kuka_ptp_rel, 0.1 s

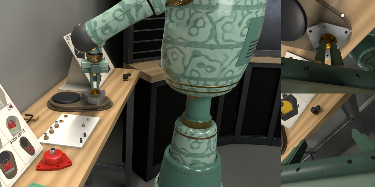R joints -27 64 -25 119 -16 -23 -75, 324 -306 954, 73 29 -62, 4 -92 -39, 110. L joints 54 31 -80 90 87 -96 -139, 422 146 942, 0 0 -100, -73 -68 1, 13. Torso joints 503. Base. Camera -426 1113 1422, 50 -79 -37, -84 -55 4

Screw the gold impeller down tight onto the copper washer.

L: PTP_REL {A1 -0.02, A2 0.05, A3 -0.02, A4 0.10, A5 0.00, A6 -0.02, A7 0.12}
L: GRIP(22.9)
